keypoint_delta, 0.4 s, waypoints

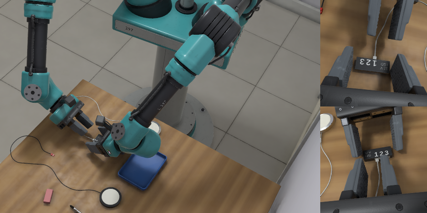R -114 1234 858, 77 48 -42, -48 0 -88, 23. L -72 1249 827, -72 57 38, 47 1 88, 60. Camera 1278, 8 79 61, 100 -10 0

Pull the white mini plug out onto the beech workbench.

R500512497495500490503500505 L499506501494500488507500512
